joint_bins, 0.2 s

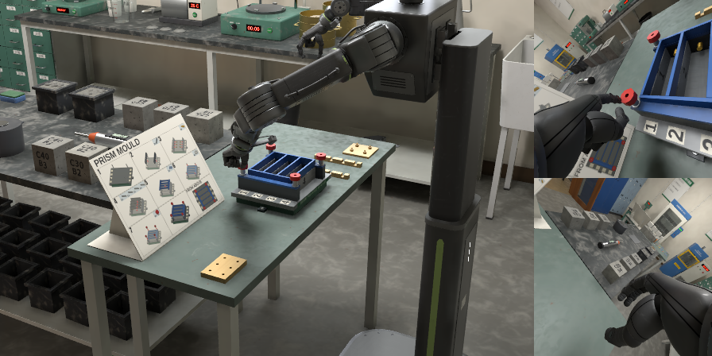R joints 57 78 -59 98 81 -52 4, 534 -406 1141, 0 0 -100, 97 26 0, 42, tips 13 12 105, 20 67 105, 5 67 105, -8 34 55, -18 33 50. L joints 60 48 -100 97 36 -30 41, 497 155 916, 0 2 -100, -81 59 1, 0, tips 27 -65 80, 30 -103 96, 5 -34 54, -8 -31 50, -18 -32 46. Torso joints 901. Base. Camera -556 1891 1815, 44 -80 -41, -88 -48 -1

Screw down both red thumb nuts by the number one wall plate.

128 127 128 127 128 128 128 132 128 128 128 128 128 128 128 128 128 128 128 128 128 128 128 136 129 126 130 138 126 122 0 128 128 128 128 131 129 128 128 128 128 128 128 128 128 128 128 128 128 128
